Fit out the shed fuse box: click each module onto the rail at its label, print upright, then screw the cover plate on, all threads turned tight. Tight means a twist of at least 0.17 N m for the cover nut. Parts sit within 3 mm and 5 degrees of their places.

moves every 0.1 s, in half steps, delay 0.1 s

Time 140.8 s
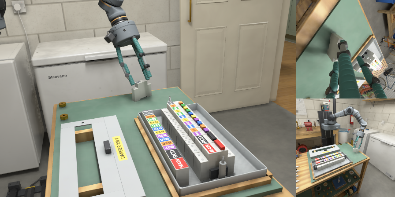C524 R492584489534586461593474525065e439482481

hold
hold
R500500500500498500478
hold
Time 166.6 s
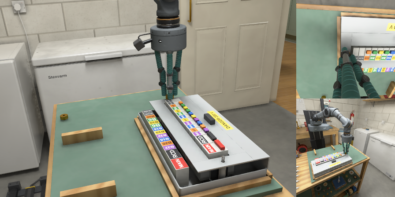C524 R513581449500600500587500450022e467487418

R500504500500544500500
R500502500500588500500
R500500500500602500500
R500500500500598500510
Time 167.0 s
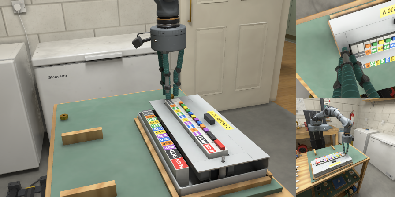C524 R513581449500600500551500414022e467486418

R500500500500562500506
hold
hold
hold
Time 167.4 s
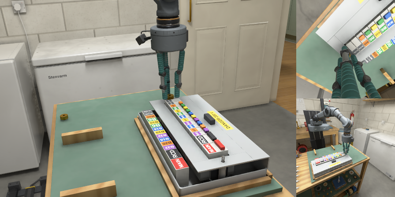C524 R513581449500600500526500403028e467486419

R500492500
R500484500502500500472
R502486500507500495500
R502492502512500488500
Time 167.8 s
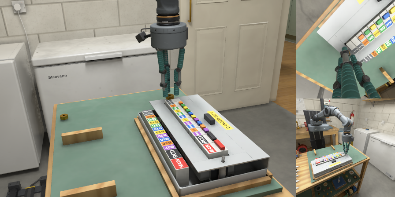C524 R514579449502600502526501404017e466482417

R502496500517500484500
R502496502517500484500
R502502500510500489500
R500508502
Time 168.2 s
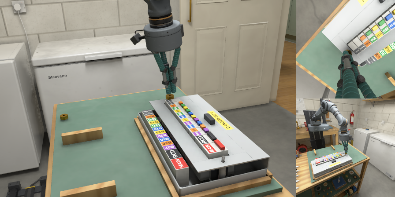C524 R514579449513598512527508404002e464474412

R502510500
R500512500
R500512500
R500512500
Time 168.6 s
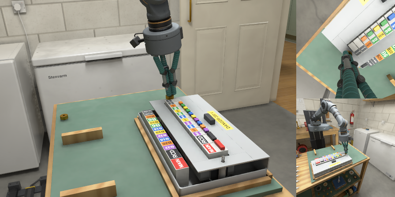C524 R514580449513598512527508404002e464475412

hold
hold
R497514510
R495514521
R502514529
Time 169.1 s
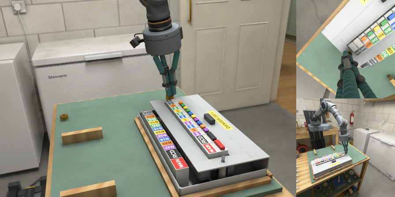C524 R514580450513598512527508404002e464475414

R512514528
R524514516
R526514500
R524514488
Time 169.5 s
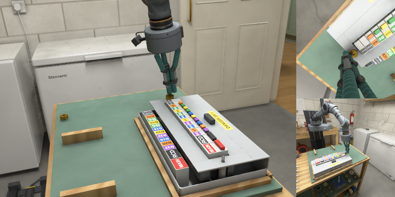C524 R516580454512599512527508404002e465479416

R516514476
R502514472
R488514472
R476514482
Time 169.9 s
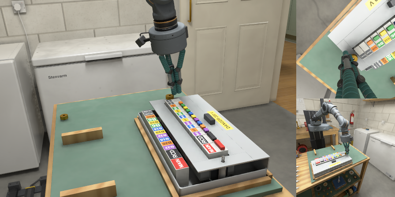C524 R518581450514598513527509404002e465477413

R472516496
R476516511
R483516522
R496516528
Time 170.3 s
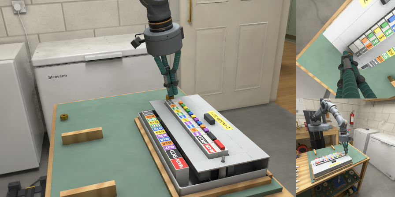C524 R514581450513598512527508404002e464475414

R510514526
R522514515
R526514502
R524514489
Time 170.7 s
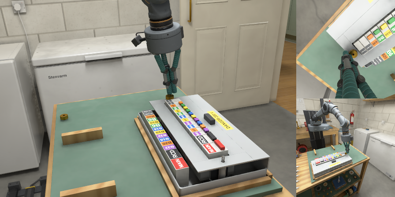C524 R516581453512599512527508404002e465479416

R517514478
R504514472
R490514474
R478514483e496494487
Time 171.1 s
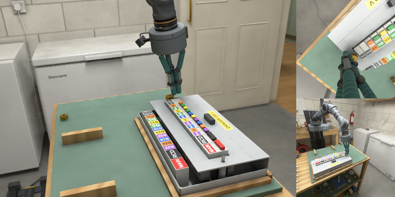C524 R518581450513598513527509404002e465477413

R472514496e493498495
R476514511e494502511
R481516521
R494516525
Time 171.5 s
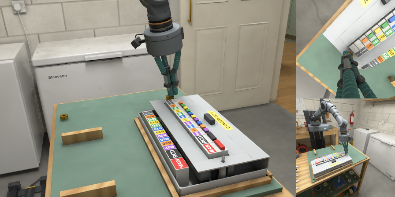C524 R514581450513598512527508404002e464476413

R509514524
R520514515
R526514504
R526514492
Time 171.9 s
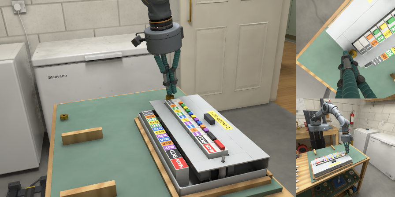C524 R516581453512599512527508404002e465480415

R517514478
R504514472
R490514472
R478514483
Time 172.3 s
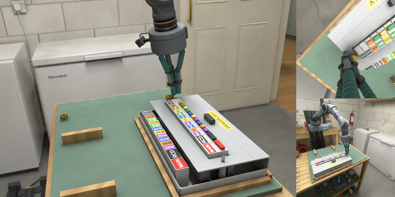C524 R518581451514598513527509404002e465477412

R474514496
R476514509
R483516520
R496514526
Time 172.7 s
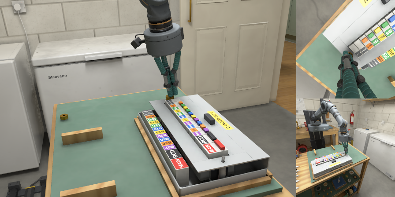C524 R514581450514598512527508404002e464476413

R510514526
R522514517
R526514504
R524514489
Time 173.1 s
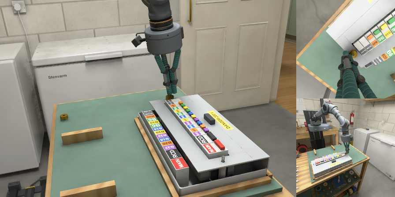C524 R516581453512599512527508404002e465480415

R515514478
R502514472
R490514472
R478514483
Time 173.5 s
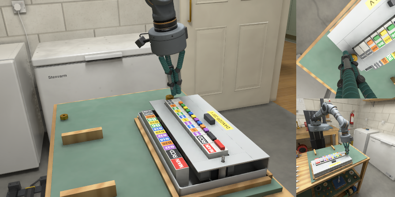C524 R518581451514598513527509404002e465477412

R474514496
R474514508
R481516519
R494516525
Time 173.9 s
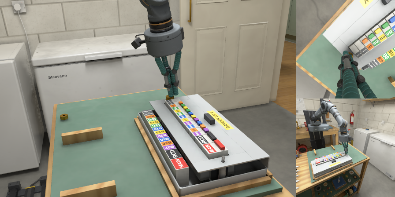C524 R515581450514598512527508404002e464476413

R506514527
R517514523
R523514510
R525514496
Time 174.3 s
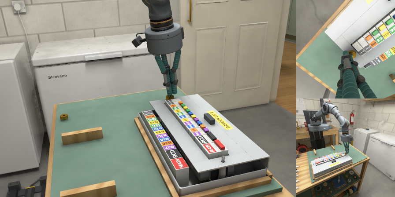C524 R516581453512599511526507404002e465480415

R519514483
R510514475
R501514470
R490514472
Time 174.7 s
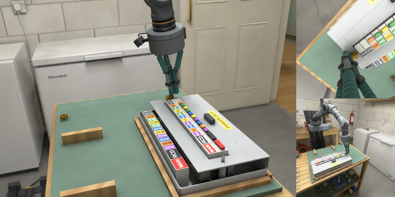C524 R516581453513598514527510404002e465477413

R481516477
R484516485
R489516490
hold
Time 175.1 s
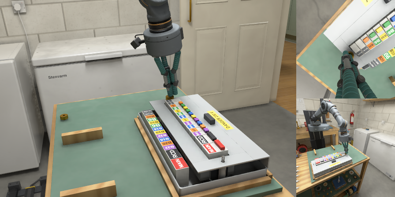C524 R515581450514598513527509404002e464475412

hold
R493498495499512504500
R492484497499526506536
R498480502501552508500
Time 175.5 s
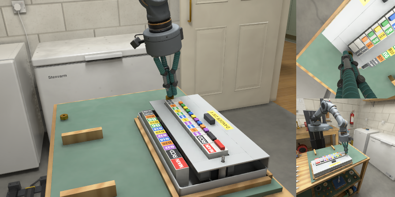C524 R514580449513598512521509403002e464474412

R497488504500578510500
R497498506500590510500
R495502505500590510500
R495502503500592510500
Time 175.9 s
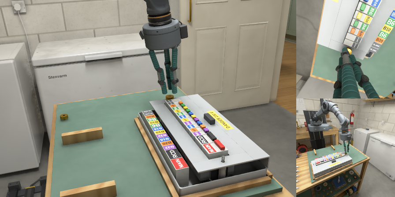C524 R513578450511599506464509407028e463475417

R495502503500592510500
R497502506500590510500
R497502504500590510500
R495502505501586508500
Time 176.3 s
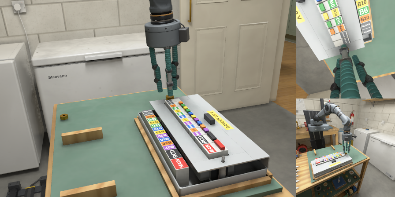C524 R512578451505600501413504452038e464481421

R495502503501574508504
R497502504499546504500
R500502500
R498510502500502500500
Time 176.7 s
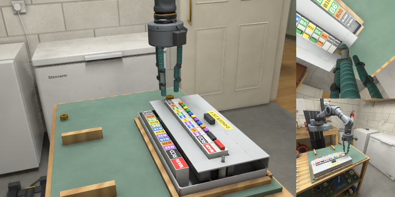C524 R512579452500600500400500495042e465483423

R500518500
R502520500
R502518500
hold
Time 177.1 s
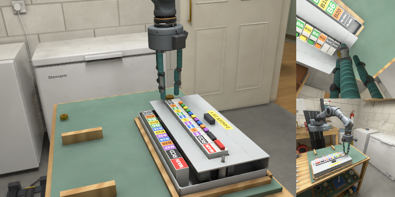C524 R512582452500600500400500495042e465486423

hold
hold
R500500498500500500492
R503502496500500500476
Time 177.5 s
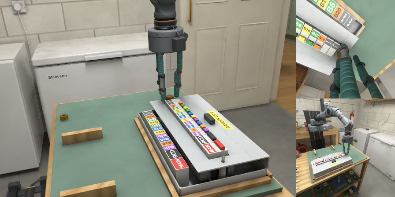C524 R512583452500600500400500495042e465485423

hold
hold
hold
hold
